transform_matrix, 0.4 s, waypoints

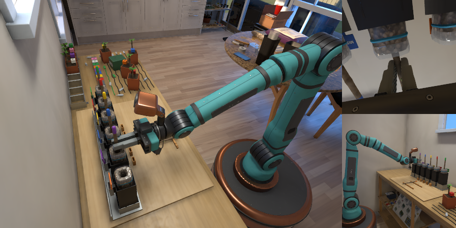R 807 236 1005, 91 41 0, -41 91 -5, 10. Camera 696 626 1490, -9 -74 -67, -100 5 8
matrix: 0.019 -0.407 0.913 0.807 -0.041 0.912 0.408 0.236 -0.999 -0.045 0.001 1.005; gripper: 0.010

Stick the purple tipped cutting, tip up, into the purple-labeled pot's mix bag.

matrix: 0.017 -0.410 0.912 0.807 -0.040 0.911 0.410 0.236 -0.999 -0.044 -0.001 0.998; gripper: 0.009
